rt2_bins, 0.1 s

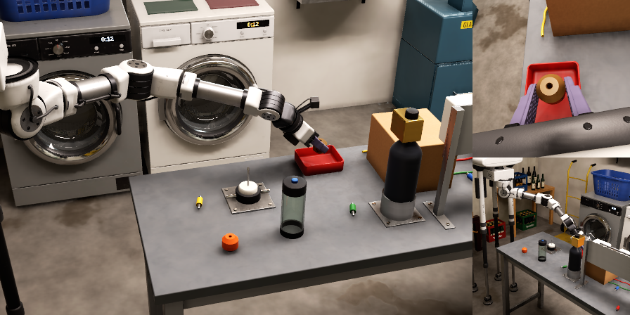R 1024 141 74, 70 12 -70, 17 -99 0, 39. Base. Camera 389 -1380 1029, 21 83 -52, 97 -25 0

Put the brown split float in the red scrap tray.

0 128 128 120 128 128 128 176 128 128 128
